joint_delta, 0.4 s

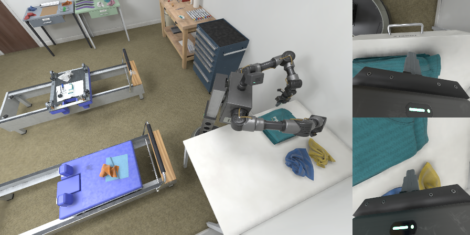R joints 103 1 -126 59 -45 20 -138, 716 -51 898, 28 20 -94, 85 40 34, 0. L joints 112 29 -122 109 -64 12 99, 504 230 897, 0 0 -100, 93 36 0, 0. Torso joints 674. Base. Camera -195 -909 2081, -17 52 -84, 96 27 -2

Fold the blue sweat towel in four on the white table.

R498513514507488486540515 L506496504509498504486515 B500500500
